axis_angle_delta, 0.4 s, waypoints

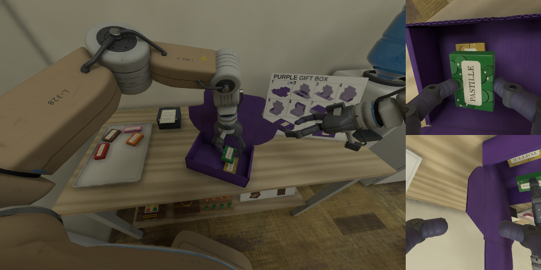R 505 -133 225, 37 61 -71, -85 52 0, 50, tips 0 -34 132, 0 33 132. L 441 37 105, -2 -18 -98, 5 98 -18, 37, tips 0 29 145, 0 -25 146. Base. Head 19 45. Camera 106 25 518, 66 24 -71, 33 -94 0

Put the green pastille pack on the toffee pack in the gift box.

right position: 0.0 0.1 0.0; rotation: -0.80 0.11 0.59 0.1; index: 0.0 0.1 0.0
left position: 1.0 -1.5 -5.8; rotation: -0.23 -0.46 0.86 1.4; gripper: 2.2; thumb: 0.0 -1.2 -0.3; index: 0.0 2.0 -0.7
base: 0.0 0.0 0.0
head: -0.1 0.0
